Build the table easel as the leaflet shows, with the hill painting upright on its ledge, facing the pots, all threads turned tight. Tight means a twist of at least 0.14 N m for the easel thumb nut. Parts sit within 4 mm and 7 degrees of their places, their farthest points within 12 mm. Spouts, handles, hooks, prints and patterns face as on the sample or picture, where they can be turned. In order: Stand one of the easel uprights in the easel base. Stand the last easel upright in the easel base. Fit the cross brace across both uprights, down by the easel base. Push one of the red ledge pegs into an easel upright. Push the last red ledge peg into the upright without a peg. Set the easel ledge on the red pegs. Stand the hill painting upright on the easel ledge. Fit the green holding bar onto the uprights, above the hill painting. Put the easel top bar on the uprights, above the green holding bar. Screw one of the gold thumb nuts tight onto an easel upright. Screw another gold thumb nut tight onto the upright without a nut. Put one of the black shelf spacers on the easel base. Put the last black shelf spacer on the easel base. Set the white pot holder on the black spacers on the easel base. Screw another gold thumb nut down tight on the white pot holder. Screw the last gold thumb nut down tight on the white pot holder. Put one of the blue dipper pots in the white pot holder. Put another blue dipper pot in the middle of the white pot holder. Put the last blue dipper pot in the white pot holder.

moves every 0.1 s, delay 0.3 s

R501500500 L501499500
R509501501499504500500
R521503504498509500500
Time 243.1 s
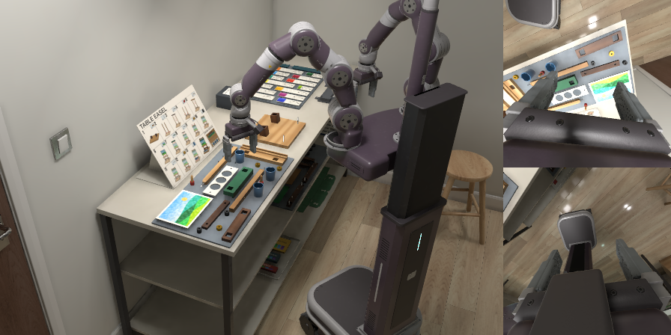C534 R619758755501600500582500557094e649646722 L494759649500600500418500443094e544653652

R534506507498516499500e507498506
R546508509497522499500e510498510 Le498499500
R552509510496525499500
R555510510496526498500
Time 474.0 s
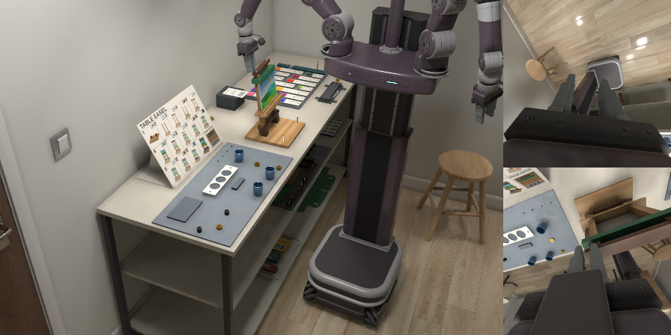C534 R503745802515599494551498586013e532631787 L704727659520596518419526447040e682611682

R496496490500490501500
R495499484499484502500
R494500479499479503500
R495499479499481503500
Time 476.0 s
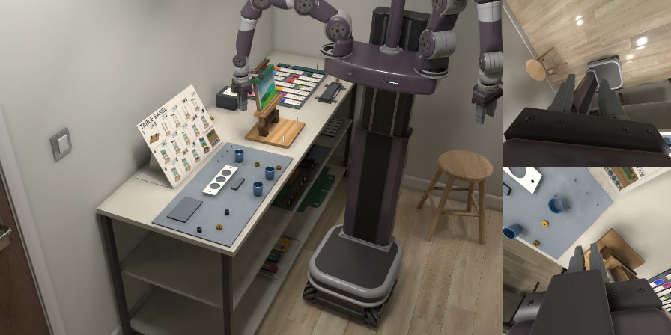C534 R495784771503600500449502586013e513659768 L704727658520596518419526447040e682611682

R499552496500496502500
R500546497500497502500
R500539498500498501500
R500531499500499501500
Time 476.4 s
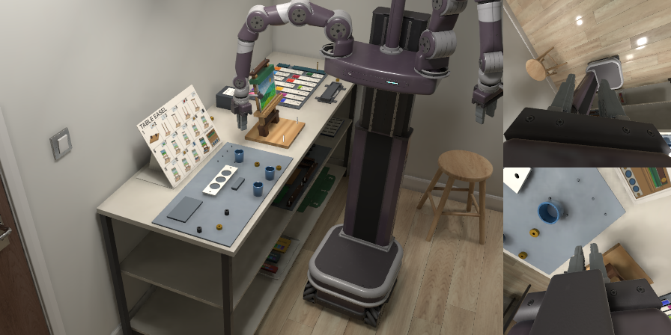C534 R494807769502600500443501582013e510681767 L704727658520596518419526447040e682611682

R501524499
R501518500500500501500
R501514500
R500508500
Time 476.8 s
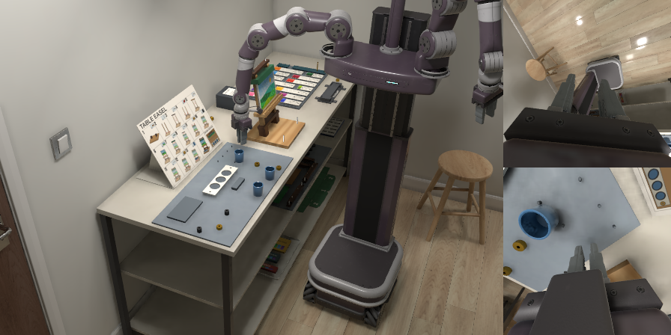C534 R494821768502600500441501581013e512696766 L704727658520596518419526447040e682611682

hold
hold
hold
hold
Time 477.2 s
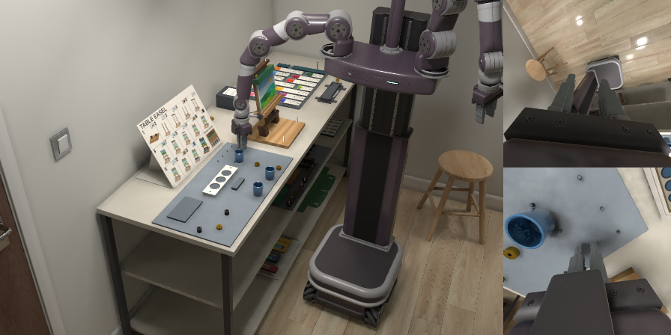C534 R494825768501600500441501581013e513700766 L704727658520596518419526447040e682611682

hold
R501499501
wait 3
R501500500
R501502500
R500504500
R500504501
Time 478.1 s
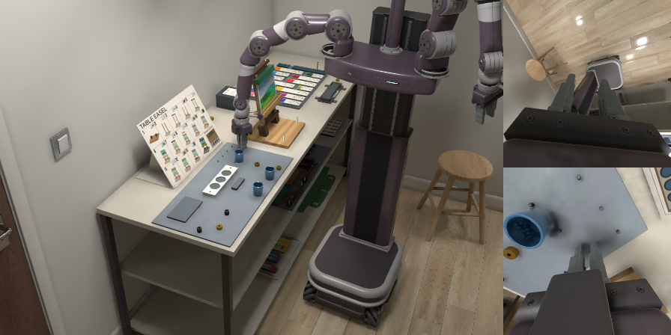C534 R494825768501600500441501581013e513700766 L704727658520596518419526447040e681611682

R501504500
R502504500
R501504500
R501504500
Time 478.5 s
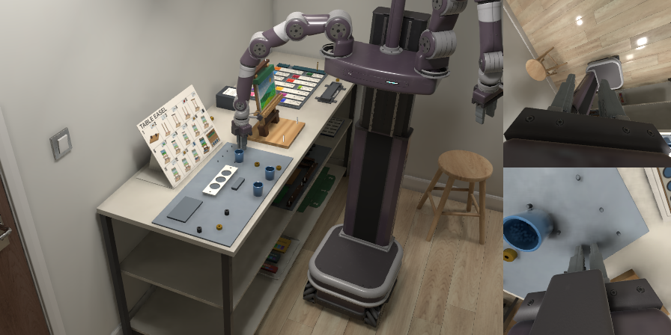C534 R494827768501600500441501581013e513703766 L704727658520596518419526447040e681611682

R501503500
hold
R500499500
hold
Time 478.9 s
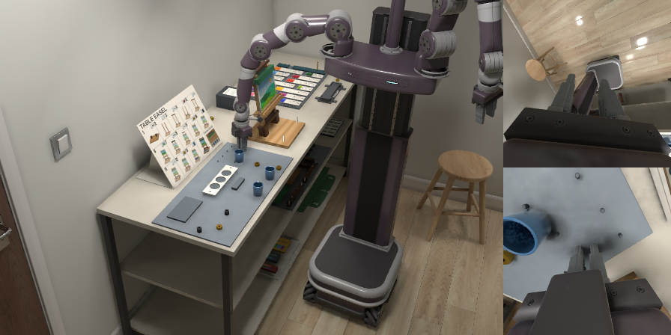C534 R494829768501600500441501581013e514704766 L704727658520596518419526447040e681611682

hold
hold
hold
hold
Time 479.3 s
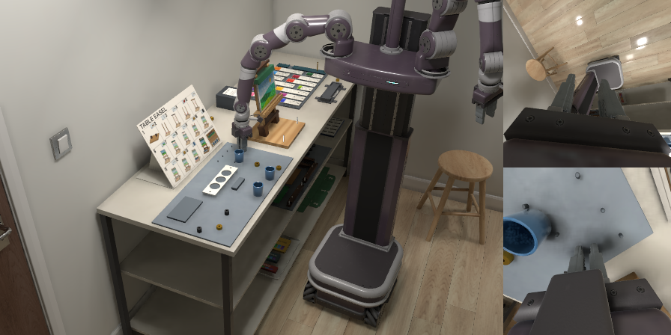C534 R494829768501600500441501581013e514705766 L704727658520596518419526447040e681611682

R501499500500500500515
hold
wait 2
R501495501
R501488501
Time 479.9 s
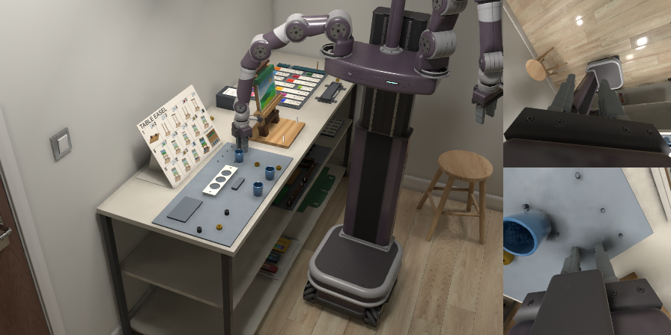C534 R494829768501600500441501581028e514705766 L704727658520596518419526447040e681611682

R501481500
R501477500
R500479500500500501522
R498484500
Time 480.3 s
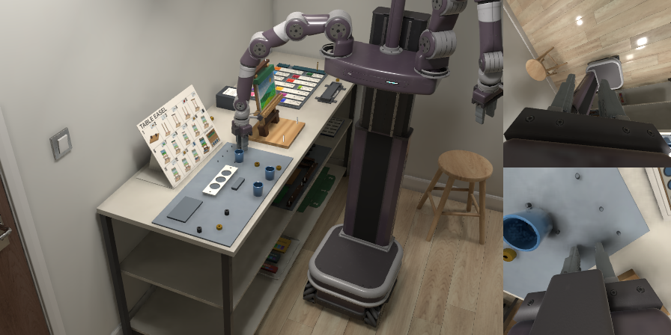C534 R495825768501600500441501581028e513700766 L704727658520596518419526447040e681611682

R497489501
R498495501500500500500
hold
hold
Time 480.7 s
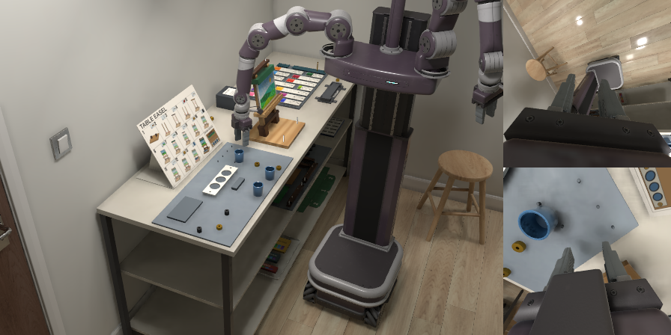C534 R494818768500600500441500581050e511692767 L704727658520596518419526447040e681611682

hold
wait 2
R501487500
R501473500
R501460500
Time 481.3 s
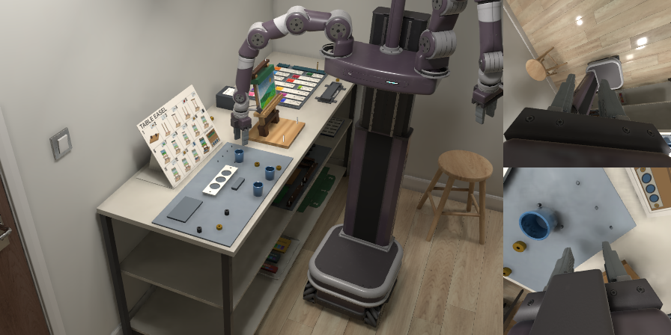C534 R493818769500600500441500581050e511692767 L704727658520596518419526447040e681611682

R502451500
R501445500
R502445500
R501447500
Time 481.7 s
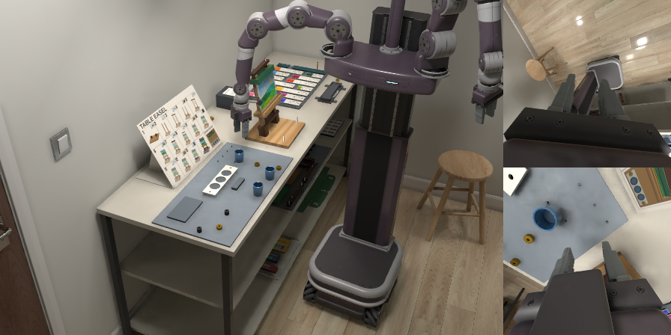C534 R493802769499600500441500581050e511677767 L704727658520596518419526447040e681611682

R501450500
R502460500
R501472500
R501486501
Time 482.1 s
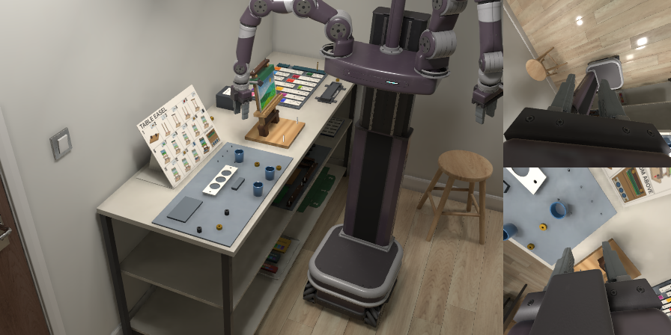C534 R493782769499600500441499581050e513660766 L704727658520596518419526447040e681611682

hold
R501499500
hold
B501500500
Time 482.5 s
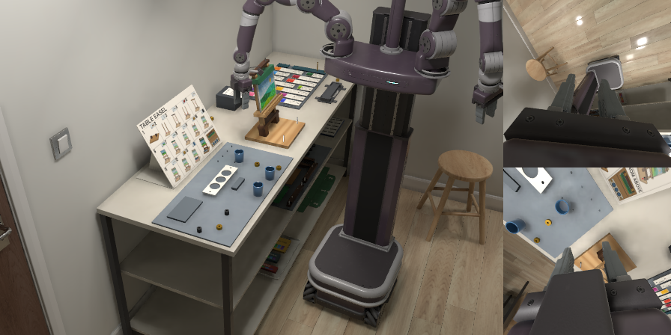C534 R493772769500600500441500581050e517649766 L704727658520596518419526448040e681611682

B507498502
B519494504
B533489507
B545486509
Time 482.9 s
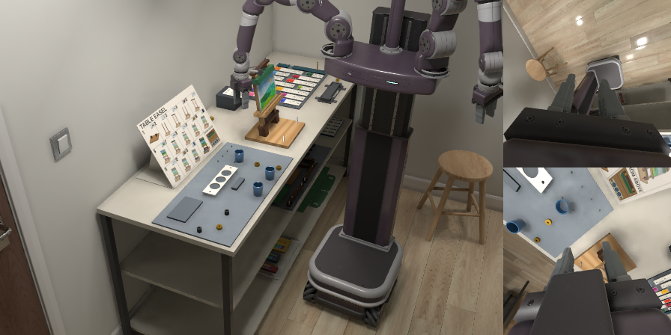C534 R493772768500600500441500581050e516649765 L704727658520596518419526447040e681611681

B554484511
B558483512
B558482513
B554483512
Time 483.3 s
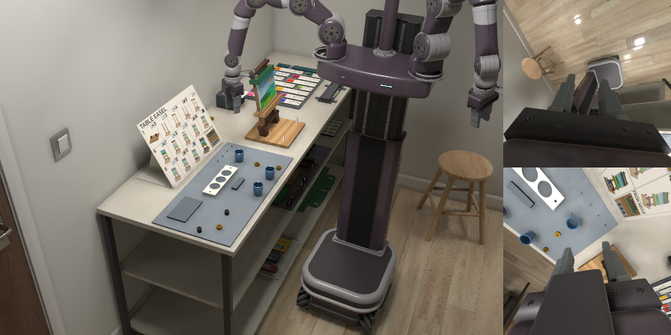C534 R479772751500600500439500579050e503649748 L693727646519596518421526445040e669612669

R503498503 B548486510
B537489508
B525492505
B511496502
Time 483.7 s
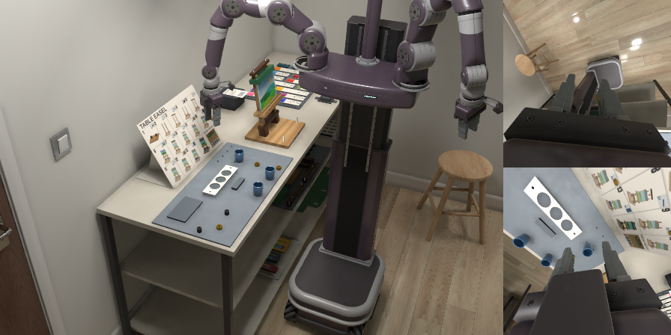C534 R461773727500600500436500577050e486649727 L678727630519596519423527443040e655611653

hold
hold
hold
hold
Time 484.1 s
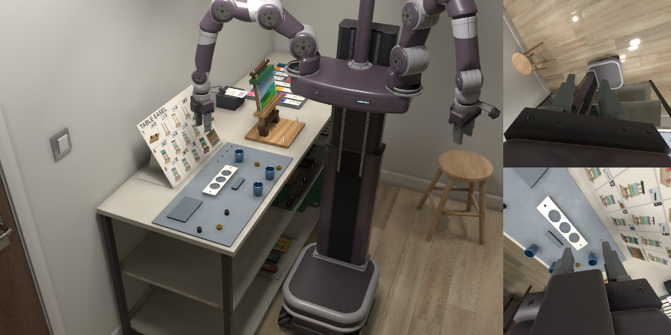C534 R457773721500600500435500576050e481649721 L675727626519596519423527442040e651611649

R498500497500500500500
R499500498
hold
hold
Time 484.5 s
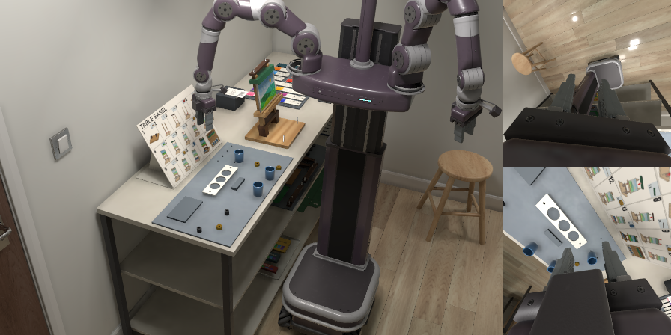C534 R457772722500600500436500576050e481649721 L675727627518596519423526442040e651611648

hold
R501500501 L502501501
R501505500e500506500 L501505500e500506500
R501511499e500512500 L500512499e500512500
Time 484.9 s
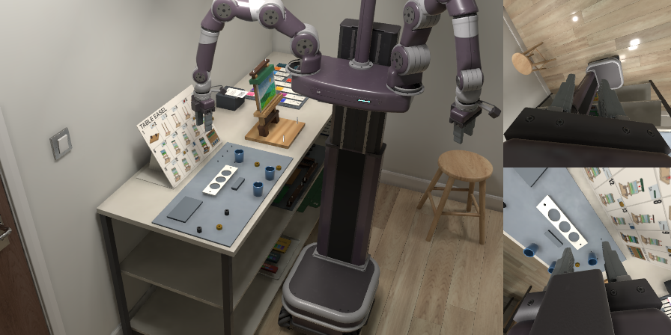C534 R457772721500600500436500576050e481649721 L675727626518596519423526442040e651611648

R500517499e500518500 L500518500e500518500
R500522500e499523500 L501523500e501522498
R501526501e498526500 L501526500e502524497
R501523501e499524500 L501524500e501523498
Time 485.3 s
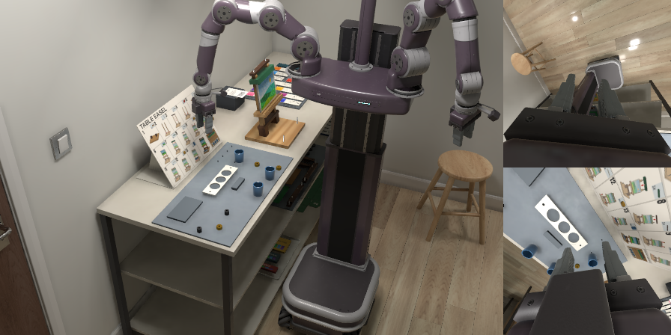C534 R457777721500600500436500576050e481654721 L675732626518596519423526442040e651616648

R501520500e500521500 L501521500e500521501
R501521500e500522500 L501521500e500521501
R501521500e500522500 L501521501e500522500
R501520500e500521500 L501521501e500521500
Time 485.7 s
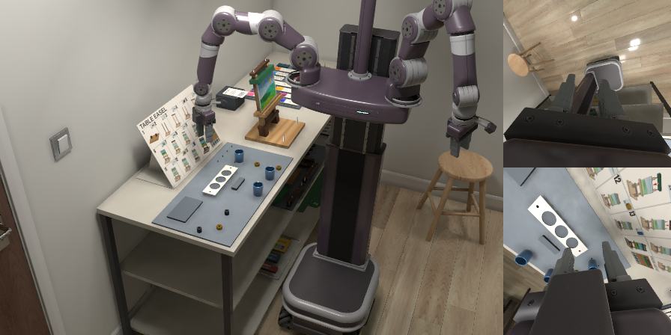C534 R457788721500600500436500576050e480664721 L675742626518596519423526442040e652626647

R501519500e500520500 L501520500e500520501
R501520500e500521500 L501520500e500521500
R501520500e500521500 L501520500e500521500
R501519500e501520500 L501519500e500520501
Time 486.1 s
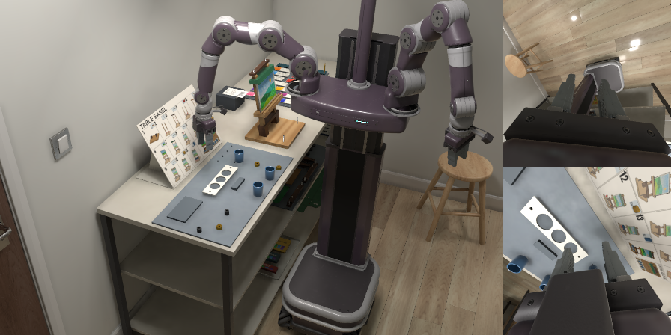C534 R457797721500600500436500576050e480673721 L675751626518596519423526442040e652635647

R501519500e501520500 L501520500e500520501
R500517501e501519500 L501519500e499520502
R500512501e502514500 L501513500e498517505
R500506500 L501506500
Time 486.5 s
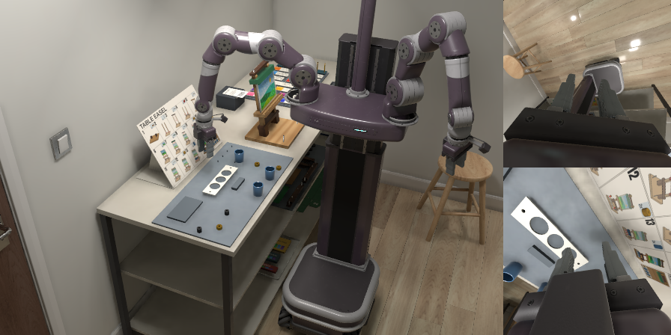C534 R457806721500600500436500576050e480682721 L675760626518596519423526442040e652644647

R501501500
hold
hold
hold
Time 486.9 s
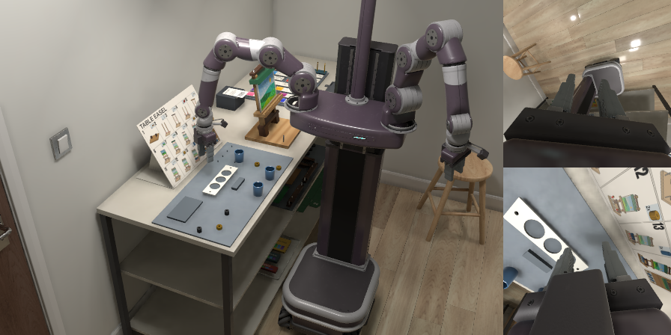C534 R457809721500600500436500576050e481686721 L675764626518596519423526442040e651649648

R510498507503496500492
R520495515505492499500
R531492523508489498500
R537490529510486498500
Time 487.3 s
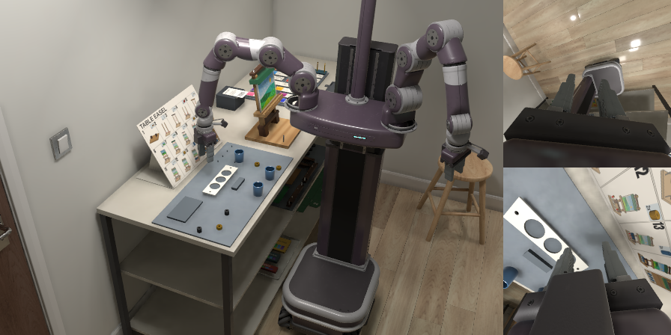C534 R459809723500600501434499575048e481685721 L675764626518596519423526442040e651649648

R539490534511484498500
R537490539513482498500
R532492545514481497500
R526494548514481497500
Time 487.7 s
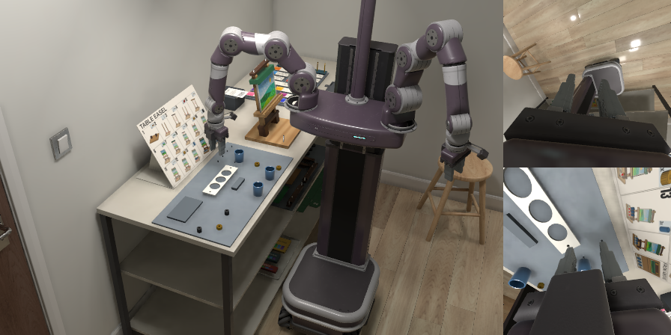C534 R473806734501599513420492560042e490681724 L675764626519596519423526442040e651649648

R519496549513482497500
R512497547512484497500
R506498536510488498500
R503499525507492499500
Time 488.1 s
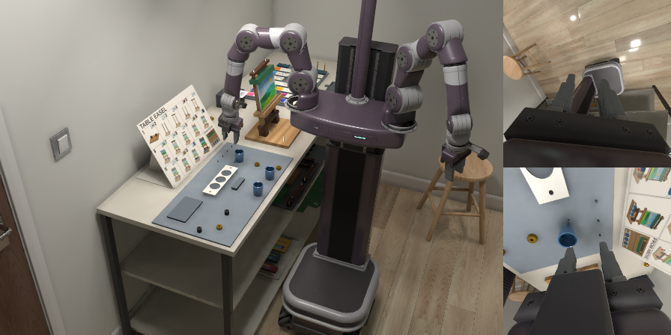C534 R484804753498595531407487533042e504682730 L676764626518596519423526442040e651649648

R501499519506494499500
R500500519505494499500
R499501528507491499500
R496501540509487498500
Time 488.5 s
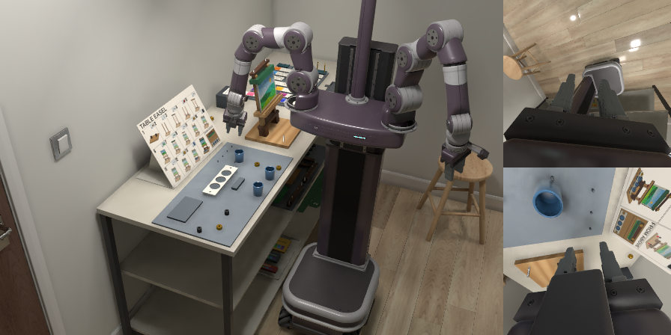C534 R486803766494592540403486518042e508684734 L675764626518596519423526442040e651649648

R493502548510485498500
R490503551511485498500
R485504551511486498500
R481505550510486498500
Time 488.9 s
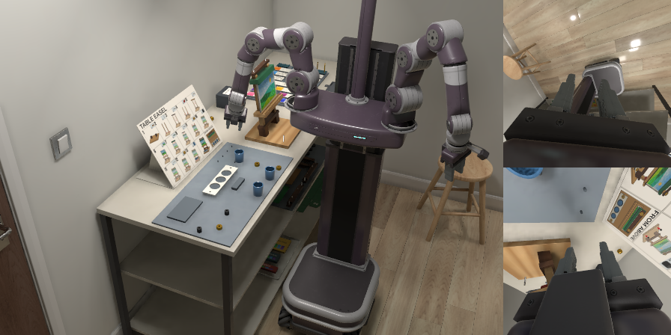C534 R484805781489587548401487499042e511689741 L675764626518596519423526442040e651649648

R477506548509487499500
R475507546509488499500
R474507545508489499500
R473507544508489499500
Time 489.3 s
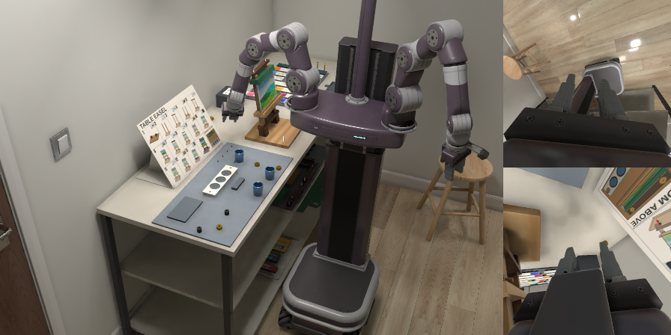C534 R476807802480580556403492477042e511699750 L675764626518596519423526442040e651649648

R474507542508489499500
R476506538507490499500
R481504530506492500500
R487503521504494500500
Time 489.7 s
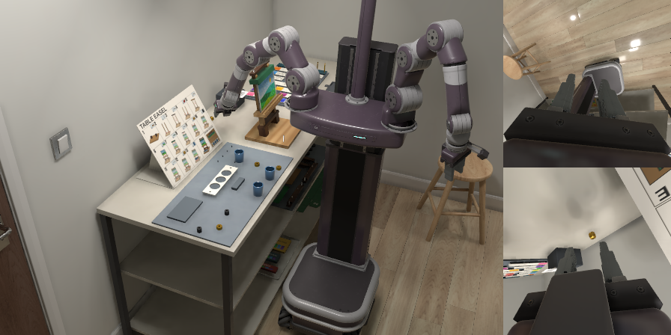C534 R464811821472574561408497461042e508711759 L675764626518596519423526442040e651649648

R493500510
hold
hold
R500499499
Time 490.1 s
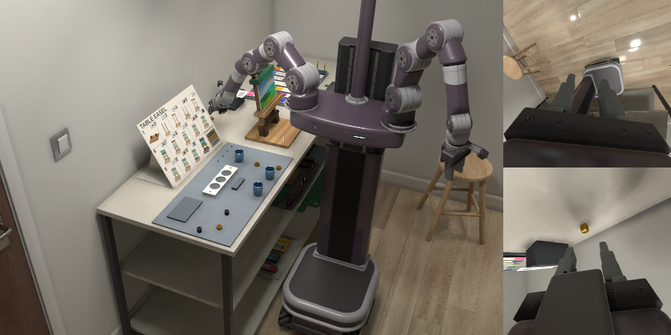C534 R458813831467571562412500453042e507718763 L675764627518596519423526442040e651649648

R500500500501500500490
R499506503502499501500
R498512506503498502500
R498515509503497502500
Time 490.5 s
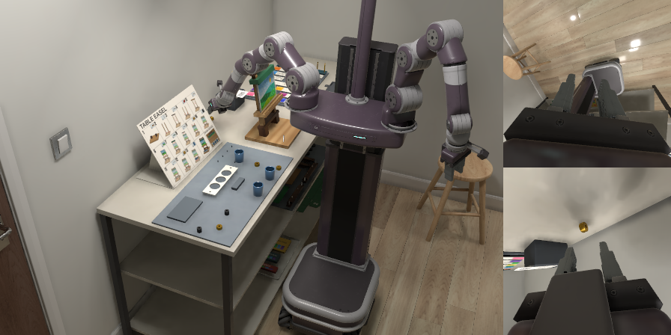C534 R458813831467571562412500453040e507718763 L675764626518596519423526442040e651649648

R497515510503496502500
R497514509504497502500
R497513508504498502500
R497511508503498501500
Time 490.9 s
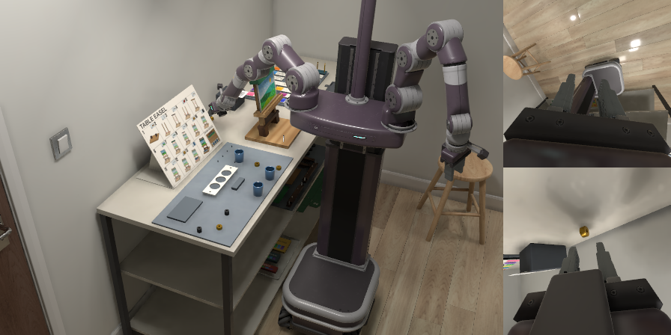C534 R457819835463567564414500450032e509729764 L675764626518596519423526442040e651649648

R497509507
R496507507
R496506507
R496506506
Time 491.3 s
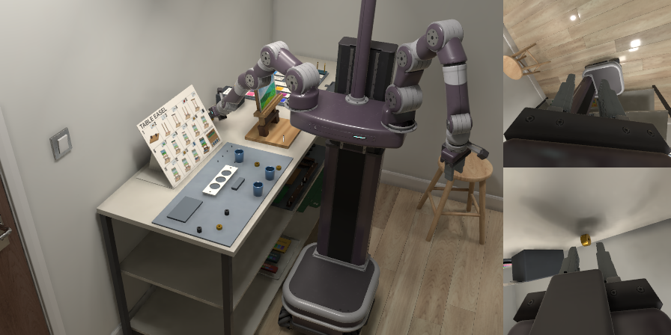C534 R455825839460564565415501447032e510738765 L675764626518596519423526442040e651649648

R497505505
R498503502
hold
R500498499
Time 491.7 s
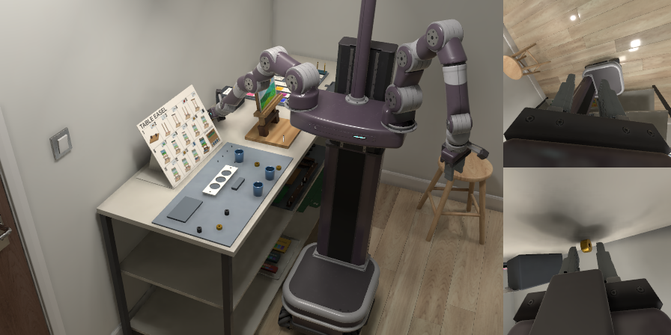C534 R454828842460564565415501447032e509742766 L675764627518596519423526442040e651649648

R500498499500500500468
hold
hold
hold
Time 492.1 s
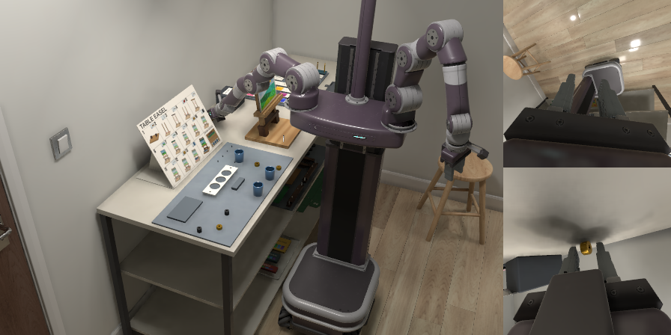C534 R453828842460564565415501447015e509743767 L675764626518596519423526442040e651649648

R501498499
R503493495
R505486491
R507482489
R508481488
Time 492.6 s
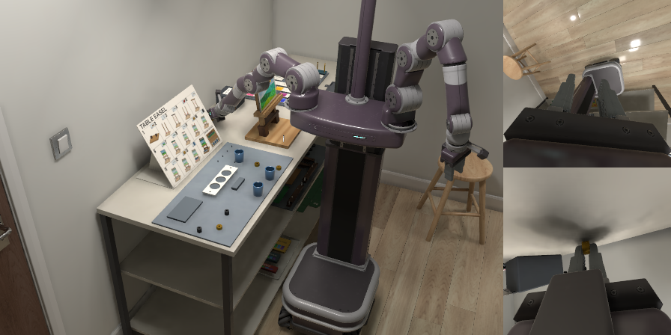C534 R454828842460564565415501447012e509741766 L675764627518596519423526442040e651649648

R507483489
R505486491
R503491495
hold
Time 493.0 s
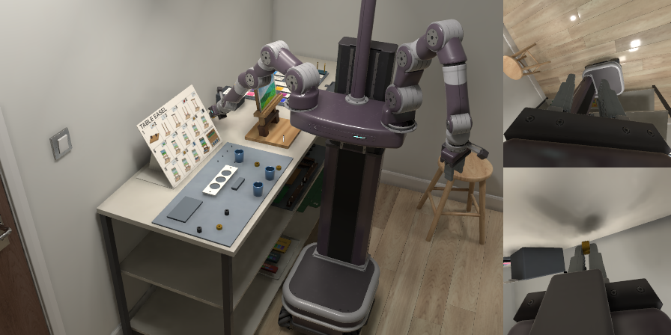C534 R456821837460564565415500447012e511732763 L675764626518596519423526442040e651649648

hold
hold
hold
hold
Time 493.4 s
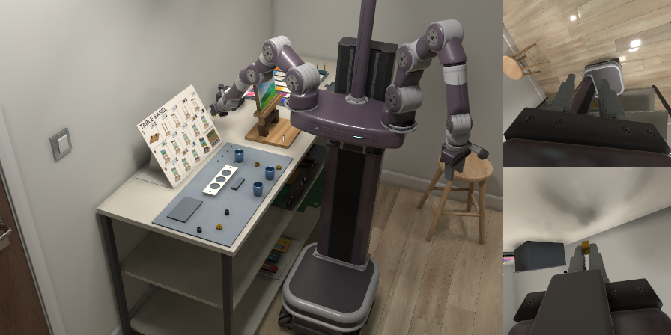C534 R457818836460564565415501447012e512730762 L675764626518596519423526442040e651649648

R500499498
hold
hold
R500498499
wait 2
R504495489501497497500
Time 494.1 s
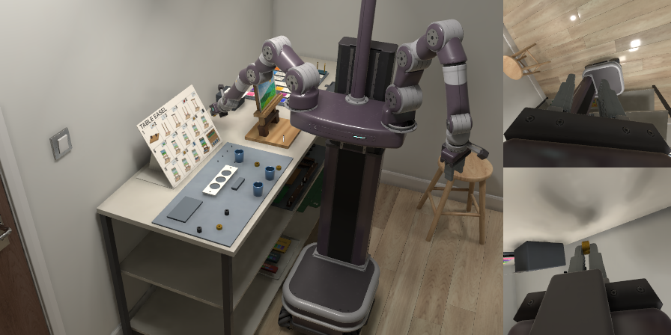C534 R457818835460564565415501447012e512730762 L675764626518596519423526442040e651649648

R508490478503494494500
R512485466504491490500
R514482458505489487500
R516482454505488485500
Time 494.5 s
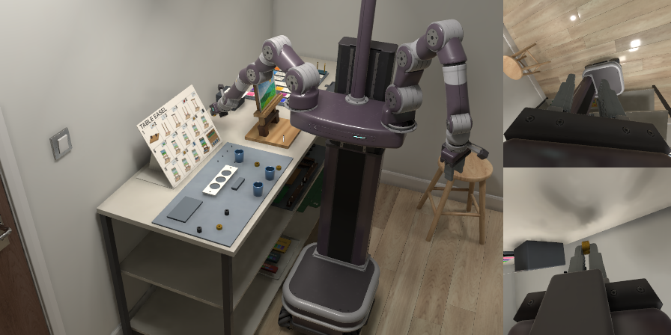C534 R458817832460565565417504445012e512726760 L675764627518596519423526442040e651649648

R516483453505487485500e498460483 Le500500501
R517485452505487484500
R517487452505487484500
R516490453505487485500
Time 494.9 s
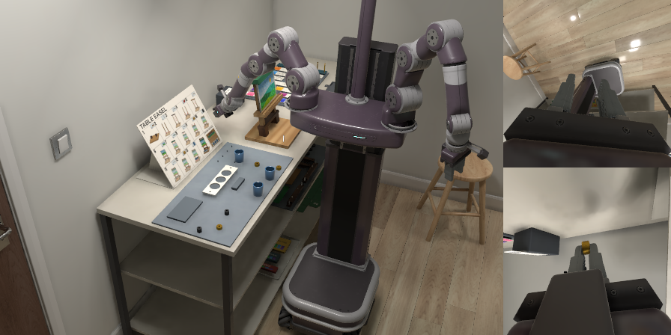C534 R465809815461567563429523433012e514710752 L675764626518596519423526442040e651649648

R515491457505489487500
R512494467504492490500
R508497478502494492500
R505498483502495494500
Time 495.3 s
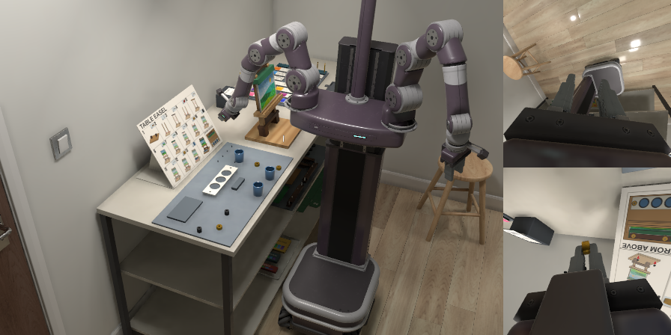C534 R472804795464570562450541424012e514698743 L675764626519596519423526442040e651649648

R506498482502495494500
R509497473503493491500
R513497462504490488500
R516498454505488486500
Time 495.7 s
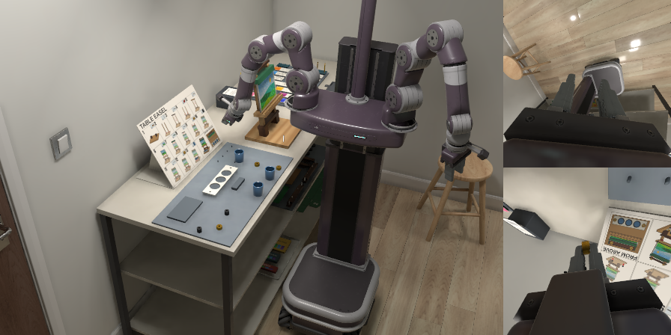C534 R475802786466571562462550422012e513695738 L675764626518596519423526442040e651649648

R517500451505487485500
R516502450505486484500
R517505449505486484500
R517506451505487484500
